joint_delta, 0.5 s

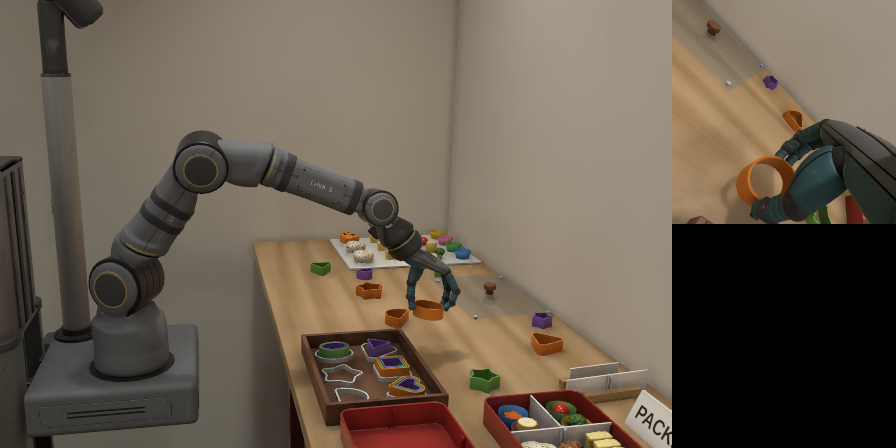R joints 26 27 25 88 -19 31 10, 605 -54 93, 0 -1 -100, 100 -9 0, 47, tips 13 6 105, 18 64 106, 4 67 105. Torso joints 478. Base. Camera 198 -1232 547, 18 95 -24, 98 -19 1

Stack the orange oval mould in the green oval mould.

R908426829691754499007486t500506500i500496500m500498500
